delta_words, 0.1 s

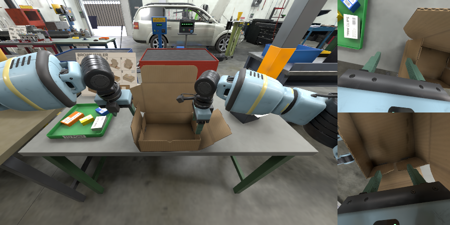R 127 381 351, 0 100 4, -1 -4 100, 70. L -190 318 359, 0 95 31, 100 -1 3, 70. Base. Head 0 41. Camera 468, 0 66 75, 100 0 0

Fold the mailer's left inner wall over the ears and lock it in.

R right 1 down 11 away 3 tipaway 1 close 1 L right 34 down 1 away 2 tipaway 0 open 1 B500500500
